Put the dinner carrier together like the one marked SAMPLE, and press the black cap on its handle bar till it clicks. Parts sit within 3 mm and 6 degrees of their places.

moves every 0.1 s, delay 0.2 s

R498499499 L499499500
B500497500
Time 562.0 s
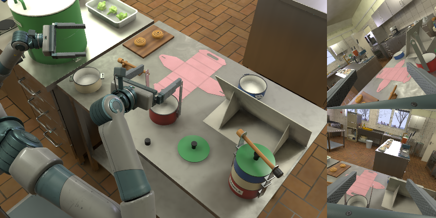C549 R497677440550529581586494449128e485706319 L414718538599507513509539408128e288774528

B501489500
B501479500
L502499497 B502468500
B502459501
B503451501
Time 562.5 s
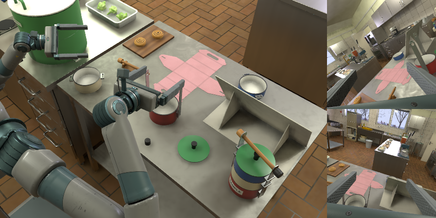C549 R503676435550529581586494449128e492706314 L420718533599507513509539408128e295774522

R501500498 B503444500
B504439500
B504436501
B504435501
B503435501
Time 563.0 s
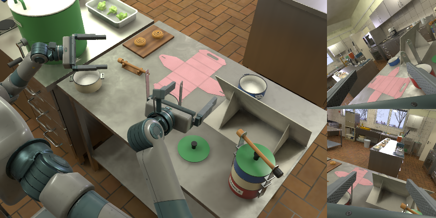C549 R529677416550529582586494449128e517705295 L445718514599507513509539408128e319774503

B503436500
B503440500
B503445500
B503452501
B503460501
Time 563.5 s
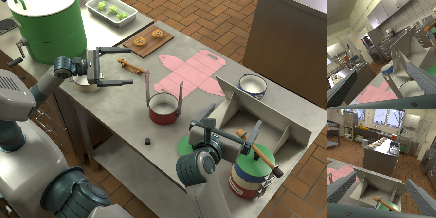C549 R556677394550529582586495450128e544705274 L473718492599507513509539409128e346774482

B502470500
B501480500
B501491500
hold
hold
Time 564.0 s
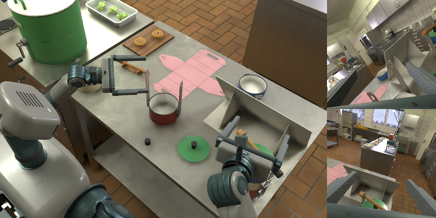C549 R568677386549529582586495450128e556704265 L484718483599507514510539409128e357774473

hold
hold
hold
hold
hold
